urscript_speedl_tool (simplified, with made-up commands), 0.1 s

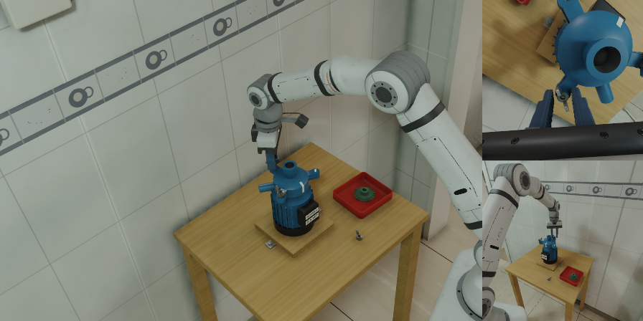R -31 1003 1137, 0 100 0, -18 0 -98, 24. Base. Camera 1210, -7 65 75, 99 11 0

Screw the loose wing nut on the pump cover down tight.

speedl(in_tool([-0.001, 0.000, 0.006, -0.02, 0.04, 0.00]), a=5)
rq_move(255)
set_base([0.000, 0.000, 0.00])
